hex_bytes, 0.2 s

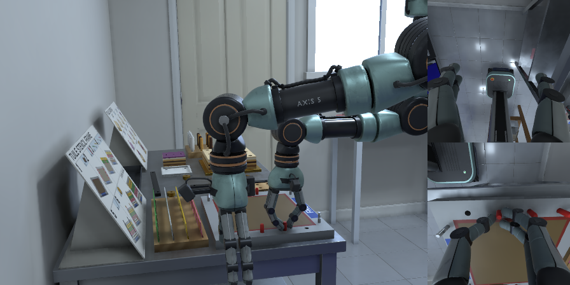R 165 407 977, -4 100 -2, -98 -4 -18, 6, tips 0 -13 146, 12 13 147, -12 8 145. L 18 322 643, 0 100 0, -15 0 99, 126, tips 0 75 145, 12 -74 147, -12 -74 147. Base. Camera 450, -1 20 98, 100 3 0

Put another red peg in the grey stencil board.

800800800800800800DF88007EC800800810800800835804800800800800800800000800800800800800800800800800800800800
